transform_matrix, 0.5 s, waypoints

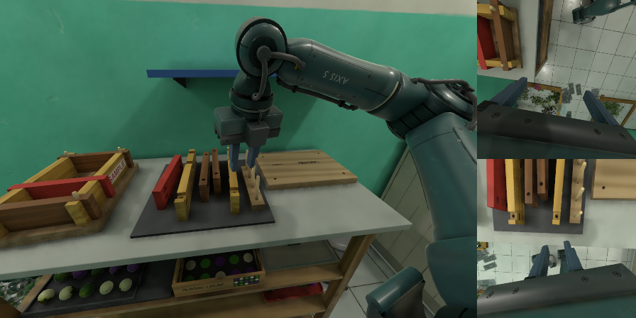R 398 -165 1063, 26 -1 -97, -1 -100 1, 29. L 400 422 1156, 0 -1 -100, -94 34 0, 110. Base. Camera 113 -35 1239, 81 -34 -47, -39 -92 0
right matrix: 0.967 -0.012 0.255 0.398 -0.010 -1.000 -0.010 -0.165 0.256 0.008 -0.967 1.063; gripper: 0.029
left matrix: -0.338 -0.941 0.002 0.400 -0.941 0.337 -0.008 0.422 0.007 -0.004 -1.000 1.156; gripper: 0.110
base: 0.000 0.000 0.000

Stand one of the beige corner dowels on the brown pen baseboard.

left matrix: -0.338 -0.941 0.001 0.401 -0.941 0.338 -0.008 0.422 0.007 -0.003 -1.000 1.156
base: 0.023 -0.079 0.087
